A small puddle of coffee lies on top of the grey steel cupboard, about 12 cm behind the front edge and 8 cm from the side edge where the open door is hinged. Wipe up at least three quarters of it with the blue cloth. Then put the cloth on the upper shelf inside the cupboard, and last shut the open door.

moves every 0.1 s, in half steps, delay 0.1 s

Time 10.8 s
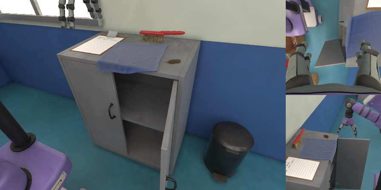C538 R447530402500600500541500591126t518426647i518574647m482574647r482426647e412507338

hold
R505504508501506498500t500506500i500494500m500494500r500506500
R514512520504516498500t500512500i500489500m500489500r500511500
R528526538508532498500i500489500m500489500r500511500
R541538555512546496500t500509499i500489499m500489499r500511499
R550548568516556496500t500506500i500489500m500489500r500511500
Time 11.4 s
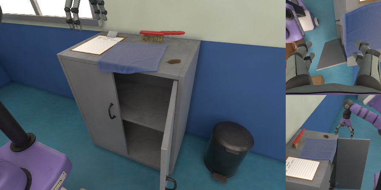C538 R454537412504600507565493575104t518440647i518559647m482559647r482441647e414510343

R551554573518562497500t500506500i500489500m500489500r500511500
R554556573519564500500t500506500i500495500m500495500r500505500
R552560572519564500500t500506500i500496500m500496500r500504500
R550562568520564503500t500507500i500496500m500496500r500504500
R548562567521564504500t500499500i500494500m500494500r500506500
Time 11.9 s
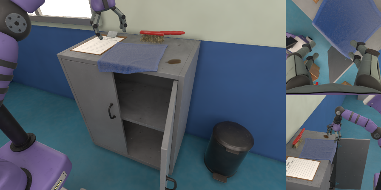C538 R468552430510598518595485528087t518448647i518551647m482551647r482449647e420520353

R549566565520562505500t500510501i500478499m500478499r500522499
R546568563520562505500t500501500i500499500m500499500r500501500
R542570558521560508500t500506500i500495500m500495500r500505500
R538568553521556508500t500499499i500510500m500510500r500490500
R532560543516548508500
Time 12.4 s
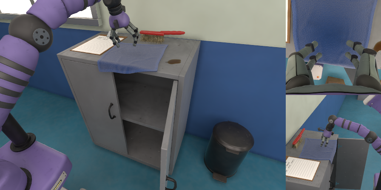C538 R481573449518594529593494464075t518453647i518544647m482544647r482456647e425531362

R523550535513540506500
R518536525511530505500
R510524515507518504500r500499500
R506512506503510502500
R503504502
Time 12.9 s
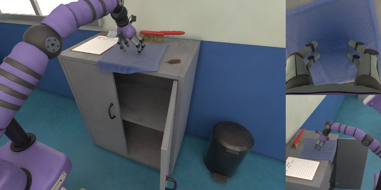C538 R485580454520593531584500445080t518452646i518548647m482548647r482452647e427537366

R500500500
hold
hold
hold
R500500500
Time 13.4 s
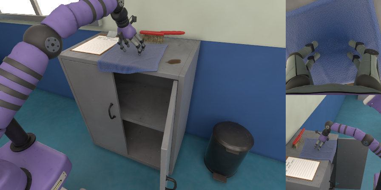C538 R485580454520593531584500445080t518452646i518548647m482548647r482452647e427537366

R500504500
R500510500
R500510500
R500510500
R500510500
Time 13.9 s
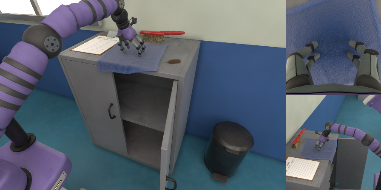C538 R485583454520593531584500445080t518452646i518548647m482548647r482452647e426536365

R500510500
R500514500
R500500500
hold
hold
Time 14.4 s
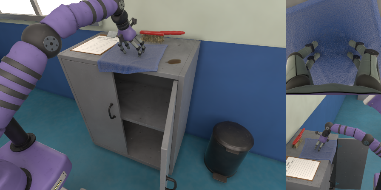C538 R485583454520593531584500445080t518452646i518548647m482548646r482452647e426536365

hold
hold
hold
hold
R501504498m500499500
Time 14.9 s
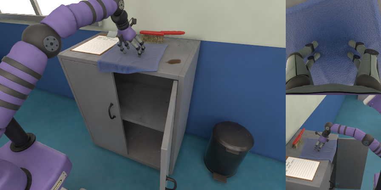C538 R484583454520593531584500446080t518452646i518548647m482549647r482452647e426536366

R501506498t500502500i500498500m500497500r500502500
Rt500505500i500495500m500495500r500505500
Rm500495500
Rt500504500i500495500m500494500
Rt500505500i500495500r500505500
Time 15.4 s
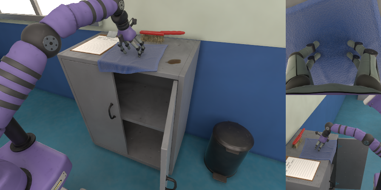C538 R485583453520593531584500445070t518457646i518543647m482545646r482454646e426536365

R499506502i500495500m500494500r500505500
Rt500505500i500495500m500495500r500505500
Rt500505500i500495500m500494500r500506500
Rt500505500i500495500m500494501
Rt500505500i500495500r500505501
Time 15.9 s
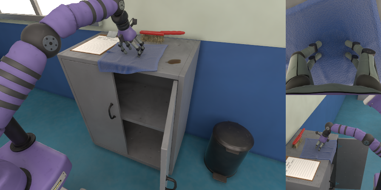C538 R485583453521593531583500445055t518465646i518536647m482541646r482458646e426536365

Rt500505500i500495500m500495501r500505501
Rt500505500i500495500m500495500r500505500
Rt500505500i500495500m500495500r500505500
Rt500505500i500495500m500495500r500505500
Rt500505500i500495500m500495500r500505500
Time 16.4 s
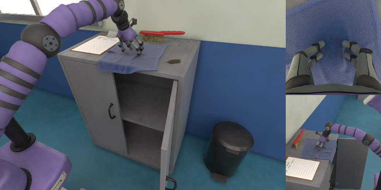C538 R485583453521593531584500445041t518472646i518529647m482538646r482461646e426536365

Rt500505500i500495500m500495500r500505500
Rt500505500i500495500m500495500r500505500
Rt500505500i500495500m500495500r500505500
R498506503t500505500i500495500m500495500r500505500
Rt500504500i500495500r500505500
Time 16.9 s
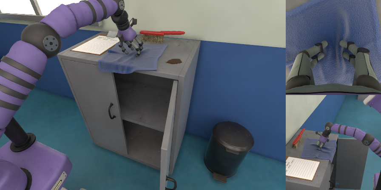C538 R484583454521593531584500445028t518479646i518523647m482534646r482467646e426536365

R499506502t500504501i500495500m500495501r500504501
R503506499t500504500i500495500r500504501
Rt500505500i500495500m500496500
Rt500506500i500495500m500495500r500505500
R502506501t500505500i500495500m500495500r500505500
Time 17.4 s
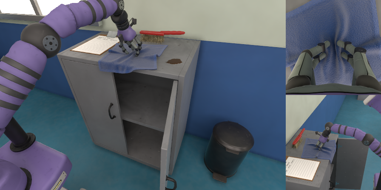C538 R484583453520593531584500445014t518486647i518516647m482529646r482470647e426536365

R502506501t500505500i500495500r500505500
Rt500505500i500494500m500495500r500505500
R499506502t500505500i500494500m500495500r500505500
Rt500505500i500494500r500505500
Rt500505500i500494500m500496500r500505500
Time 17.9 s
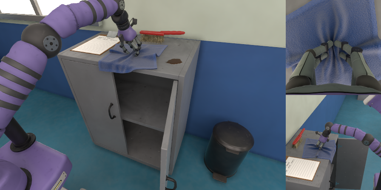C538 R485583453520593531584500445000t518494647i518508647m482523646r482476647e426536365

Rt500505500i500494499m500496500r500505500
Rt500506499i500493499m500496500r500505500
Rt500505499i500492499m500496501r500505500
Rm500496500r500505500
Rm500496500r500505500
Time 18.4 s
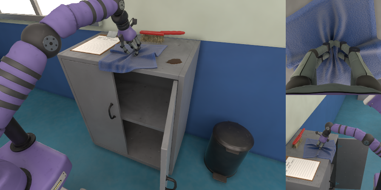C538 R485583453520593531584500445000t518495648i518507649m482519646r482481646e426536365

Rm500495500r500505500
Rr500504500
R498506503m500496500r500504500
R499506502m500496500r500504500
Rm500496500r500504500
